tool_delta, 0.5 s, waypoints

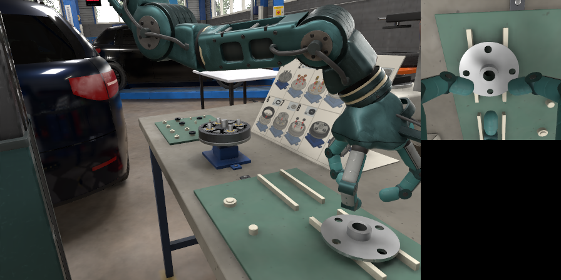R 211 238 389, -1 100 1, -98 -1 21, 46, tips 0 -32 137, 27 16 137, -27 16 137. Base. Camera 318, -2 32 95, 100 5 0

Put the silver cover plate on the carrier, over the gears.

R500495546502501520501t500500500i500500500m500500500 B500500500
